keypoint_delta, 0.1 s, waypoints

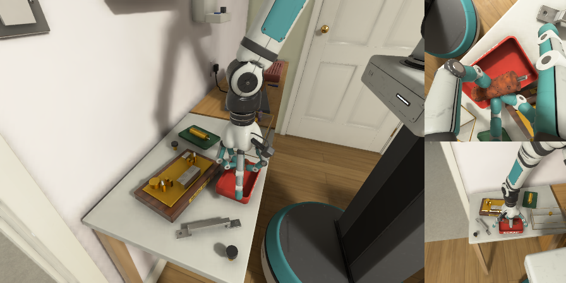R 85 385 408, 6 100 -4, -89 7 45, 23, tips 0 -24 133, 96 -31 142, 9 14 132, -9 15 132, -89 -29 145. Camera 443, 1 59 81, 100 -2 0

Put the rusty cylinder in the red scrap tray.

R502504500486501507513499493t500509494i499500500m500493495r500491496l500500500
